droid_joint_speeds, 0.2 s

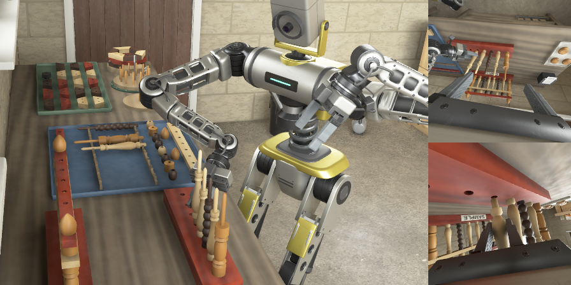R joints 75 22 -115 120 0 -79 105, 438 3 104, 82 27 -50, -31 95 0, 28. L joints -16 100 52 122 116 -81 4, 367 274 395, 41 -34 -85, 64 77 0, 110. Torso joints 396. Base. Camera 1392 913 918, -67 -61 -43, -69 72 6

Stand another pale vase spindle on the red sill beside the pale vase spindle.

[-0.07, -0.01, -0.03, -0.07, -0.08, 0.03, 0.02, 1.00, 0.00, 0.00, 0.00, 0.00, 0.00, 0.00, 0.00, 0.00, 0.000, 0.000, 0.000, 0.00]
